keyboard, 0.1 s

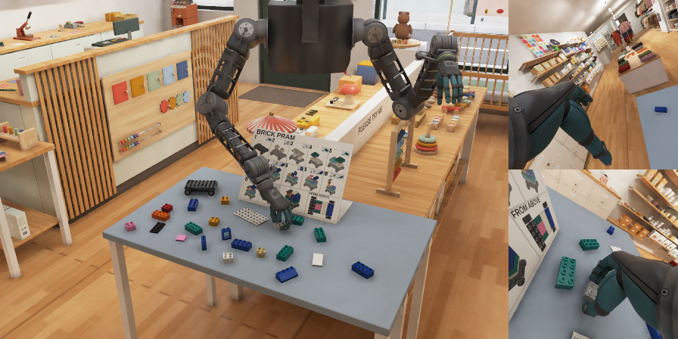R 76 938 1547, 2 100 3, 66 1 -75, 46, tips 15 17 124, 24 77 125, 7 77 125, -10 40 66. L 614 492 1558, -4 94 -34, 8 34 94, 96, tips 15 12 123, 21 -106 124, 4 -106 125, -13 -107 122. Base. Camera 959, -1 42 91, 100 2 0

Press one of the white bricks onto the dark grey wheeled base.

R> middle -1 0 0
